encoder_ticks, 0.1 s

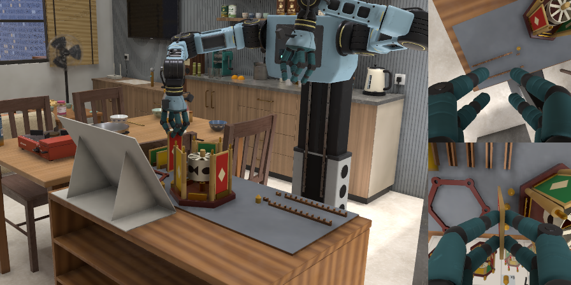R joints 75 51 -89 95 79 -80 -48, 489 -240 197, -1 0 -100, -6 100 0, 0, tips 19 -5 130, 19 10 130, -19 9 130, -19 -5 130. L joints 101 60 -79 124 99 -96 135, 409 186 423, 16 -6 -98, -35 -94 0, 24, tips 19 20 131, 19 -20 131, -19 -20 131, -19 20 131. Torso joints 879. Base. Camera 1582 962 590, -71 -66 -25, -68 73 2
2897,2630,1036,3133,2950,1134,1499,0,19,-5,130,19,10,130,-19,9,130,-19,-5,130,3192,2728,1150,3461,3170,950,3587,24,19,20,131,19,-20,131,-19,-20,131,-19,20,131,879,0,0,2048

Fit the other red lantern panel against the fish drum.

2907,2521,1029,3058,2947,1133,1533,0,19,17,116,19,-24,107,-19,-25,107,-19,25,107,3192,2728,1151,3461,3171,950,3587,24,19,19,131,19,-20,131,-19,-20,131,-19,19,131,879,0,0,2048
